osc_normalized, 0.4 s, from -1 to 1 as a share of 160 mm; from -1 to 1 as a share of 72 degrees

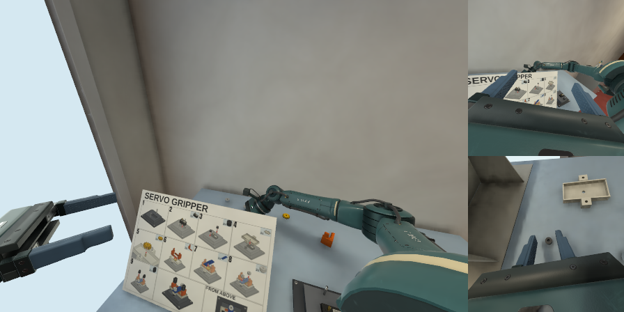R 529 -287 847, 31 64 -71, 90 -44 0, 38. L 400 49 1164, 9 -99 -7, -99 -9 12, 110. Base. Camera 111 -44 1360, 81 -44 -39, -48 -88 0

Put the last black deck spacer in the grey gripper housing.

[0.017, 0.029, -0.150, 0.000, 0.000, 0.000, 0.31, 0.000, 0.000, 0.000, 0.000, 0.000, 0.000, -1.00, 0.000, 0.000, 0.000]
